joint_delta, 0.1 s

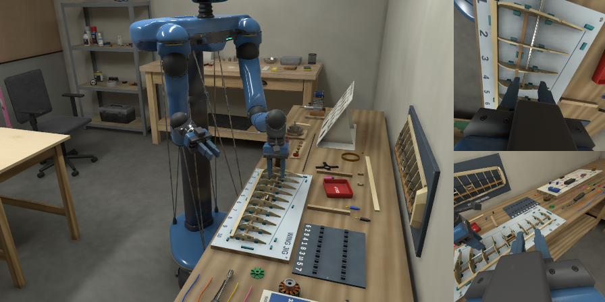R joints 33 -16 144 34 -66 -28, 467 -330 204, 94 0 -34, 0 -100 0, 23. L joints -33 41 72 -2 -109 155, 574 -98 84, 6 -1 -100, 84 54 5, 40. Torso joints 627. Base. Camera 1448 -1096 752, -70 59 -40, 65 76 -2

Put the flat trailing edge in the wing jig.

R500500500499500500500 L549471550495493454500
